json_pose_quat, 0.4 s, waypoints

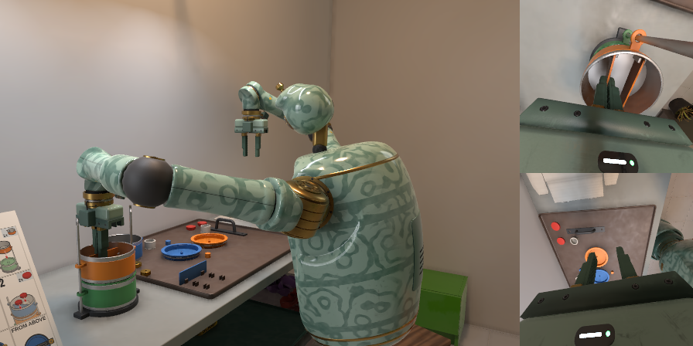R 464 -354 308, -1 0 -100, -100 -1 1, 36. L 574 306 120, 0 0 -100, -99 16 0, 2. Base. Camera -138 1113 462, 36 -92 -14, -93 -36 1
{"right": {"position": [0.464, -0.354, 0.308], "rotation": [0.003, 0.709, -0.705, -0.002], "gripper": 0.036}, "left": {"position": [0.574, 0.306, 0.120], "rotation": [0.002, -0.648, 0.761, 0.001], "gripper": 0.002}, "base": [0.000, 0.000, 0.000]}

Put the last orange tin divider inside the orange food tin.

{"left": {"position": [0.573, 0.306, 0.111], "gripper": 0.000}, "base": [0.000, 0.000, -0.001]}
